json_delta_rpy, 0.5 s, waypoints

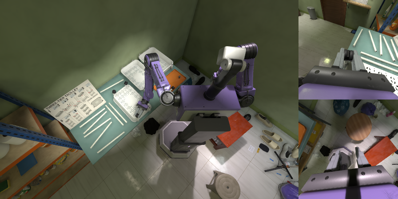R 409 -250 164, 18 0 -98, 0 -100 0, 44. L 66 475 135, -78 48 -40, 52 85 0, 26. Base. Camera -324 342 1259, 44 2 -90, 1 -100 -2

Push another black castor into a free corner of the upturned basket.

{"right": {"position": {"x": 0.1, "y": 0.1, "z": 0.1}}, "left": {"position": {"x": 0.1, "y": 0.1, "z": -4.4}, "rotation": {"roll": 0.0, "pitch": -0.2, "yaw": -0.1}, "grip": 0.00}}
